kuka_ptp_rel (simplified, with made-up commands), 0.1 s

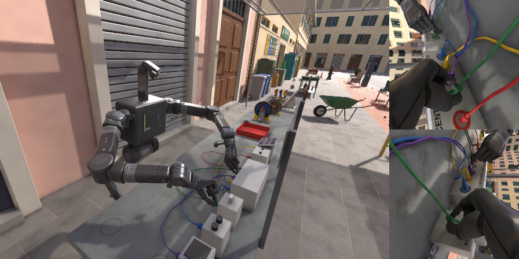R joints 71 48 -69 81 96 -42 -83, 636 -213 57, 66 0 -75, 1 100 0, 1, tips 16 37 124, 16 59 125, 7 45 63, -10 43 56, -22 42 51. L joints 86 34 -92 83 85 -31 -55, 635 75 58, 64 0 -77, -1 100 0, 1, tips 16 -36 124, 16 -59 126, 7 -45 63, -10 -43 56, -22 -42 51. Torso joints 271. Base. Camera 871 -813 653, -47 80 -38, 85 53 5

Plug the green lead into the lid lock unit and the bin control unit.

R: PTP_REL {A1 0.07, A2 -0.64, A3 0.17, A4 -1.12, A5 0.30, A6 -0.26, A7 -0.69}
R: GRIP(0.0)
R: SET_thumb({thumb_x 0.0, thumb_y 3.0, thumb_z -1.5})
R: SET_index({index_x 0.3, index_y -2.7, index_z -1.5})
L: PTP_REL {A1 -0.19, A2 -0.55, A3 0.33, A4 -1.20, A5 0.92, A6 -0.19, A7 -1.27}
L: GRIP(0.0)
L: SET_thumb({thumb_x 0.1, thumb_y -3.1, thumb_z -1.5})
L: SET_index({index_x 0.6, index_y 2.5, index_z -1.9})
